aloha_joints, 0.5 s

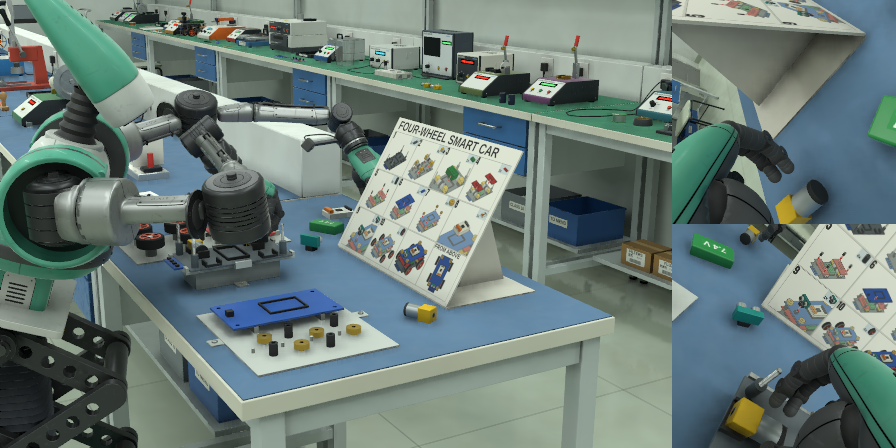R joints 111 27 -79 127 62 -93 83, 431 43 81, -1 2 -100, 97 26 0, 28, tips 15 24 125, 24 67 126, 7 67 125, -10 42 56, -22 41 51. L joints -58 140 62 45 145 -63 -87, 728 315 40, 24 7 -97, -28 96 0, 49, tips 15 -15 125, 24 -78 125, 7 -79 126, -10 -40 66, -21 -39 59. Torso joints 113. Base. Camera 281 -1719 583, 17 95 -27, 98 -17 -1
[-1.009, 2.447, 1.087, 0.790, 2.537, -1.102, -1.512, 0.51, 0.015, -0.015, 0.125, 0.024, -0.078, 0.125, 0.007, -0.079, 0.126, -0.010, -0.040, 0.066, -0.021, -0.039, 0.059, 1.930, 0.464, -1.381, 2.225, 1.084, -1.631, 1.456, 0.29, 0.015, 0.024, 0.125, 0.024, 0.067, 0.126, 0.007, 0.067, 0.125, -0.010, 0.042, 0.056, -0.022, 0.041, 0.051, 0.113, 0.000, 0.000, 0.000]

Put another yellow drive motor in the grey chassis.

[-1.009, 2.448, 1.087, 0.790, 2.536, -1.101, -1.510, 0.51, 0.015, -0.015, 0.125, 0.023, -0.079, 0.125, 0.007, -0.079, 0.126, -0.010, -0.041, 0.065, -0.021, -0.039, 0.059, 2.029, 0.548, -1.204, 2.178, 1.289, -1.702, 1.316, 0.33, 0.015, 0.023, 0.125, 0.023, 0.071, 0.126, 0.007, 0.070, 0.125, -0.010, 0.041, 0.064, -0.022, 0.040, 0.057, 0.113, 0.000, 0.000, 0.000]
